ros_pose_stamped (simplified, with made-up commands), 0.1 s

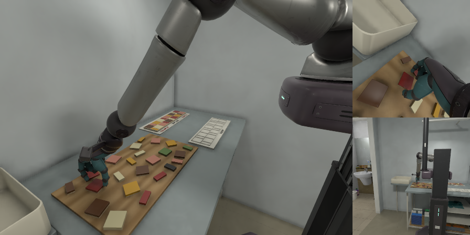R 629 309 840, 0 0 -100, 98 20 0, 39, tips 15 10 124, 15 83 125, 6 43 75, -10 40 66, -22 39 60. Base. Camera 211 548 1212, 44 -83 -35, -88 -48 2
pose: {position: {x: 0.6286, y: 0.3087, z: 0.8398}, orientation: {x: -0.634, y: -0.773, z: 0.002, w: 0.001}}
gripper: {position: 0.0385}
thumb: {thumb_x: 0.0151, thumb_y: 0.0098, thumb_z: 0.1245}
index: {index_x: 0.0153, index_y: 0.0832, index_z: 0.1253}
middle: {middle_x: 0.0061, middle_y: 0.0434, middle_z: 0.0745}
ring: {ring_x: -0.0101, ring_y: 0.0400, ring_z: 0.0661}
little: {little_x: -0.0217, little_y: 0.0392, little_z: 0.0599}
base: {forward: 0.0000, left: 0.0000, turn_left: 0.000}

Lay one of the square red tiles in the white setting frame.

pose: {position: {x: 0.6286, y: 0.3084, z: 0.8364}, orientation: {x: -0.634, y: -0.773, z: 0.002, w: 0.001}}
gripper: {position: 0.0377}
thumb: {thumb_x: 0.0151, thumb_y: 0.0118, thumb_z: 0.1244}
index: {index_x: 0.0153, index_y: 0.0813, index_z: 0.1253}
middle: {middle_x: 0.0059, middle_y: 0.0434, middle_z: 0.0749}
ring: {ring_x: -0.0101, ring_y: 0.0400, ring_z: 0.0662}
little: {little_x: -0.0214, little_y: 0.0393, little_z: 0.0600}
base: {forward: 0.0001, left: 0.0000, turn_left: 0.000}
